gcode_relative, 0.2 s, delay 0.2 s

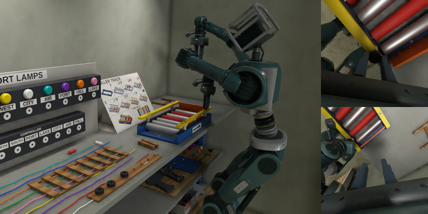R 371 -219 1207, 0 -1 -100, 83 -56 0, 32. L 277 -108 941, 0 0 -100, 52 -85 0, 27. Base. Camera -39 1488 1365, 34 -90 -27, -93 -36 4

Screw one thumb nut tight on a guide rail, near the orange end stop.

T2 G91 G1 X-0.3 Y0.7 Z-0.1 A0.0 B0.0 C-22.2 S16.3
